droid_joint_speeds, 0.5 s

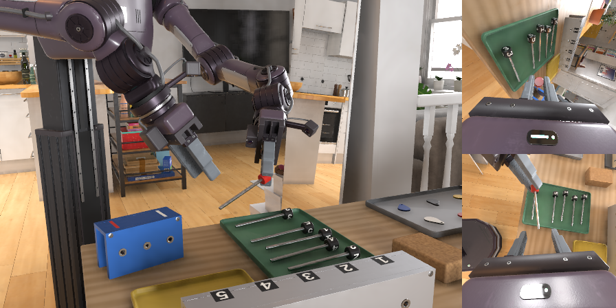R joints 43 66 -53 91 -54 1 -141, 551 -305 125, 36 41 -84, 87 -47 15, 51. L joints 44 -5 -43 46 -42 -14 -64, 614 -186 95, 29 -76 -57, 34 -48 81, 19. Torso joints 796. Camera 935 -895 303, -48 85 -21, 88 48 -2

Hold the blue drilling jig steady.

[0.14, 0.11, -0.08, -0.37, -0.43, 0.22, -0.31, 0.23, -0.19, 0.29, 0.18, 0.37, 0.15, 0.17, -0.22, 1.00, -0.002]
